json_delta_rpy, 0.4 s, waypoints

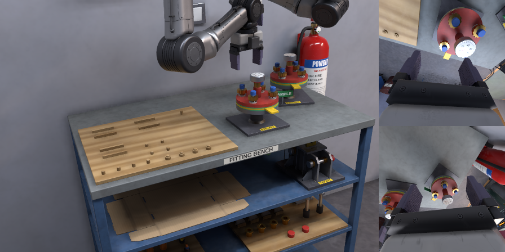R 417 -243 292, 10 -13 -99, 43 -89 16, 94. L 124 -22 244, 0 0 -100, 8 -100 0, 80. Base. Camera -942 685 609, 83 -37 -42, -44 -90 -6

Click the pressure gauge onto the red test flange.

{"right": {"position": {"x": -0.1, "y": 0.4, "z": -0.1}}, "left": {"position": {"x": -19.0, "y": 67.6, "z": 12.6}, "rotation": {"roll": 0.4, "pitch": 0.1, "yaw": -0.1}}, "base": {"forward": 0.0, "left": -0.1, "turn_left": 0.0}}
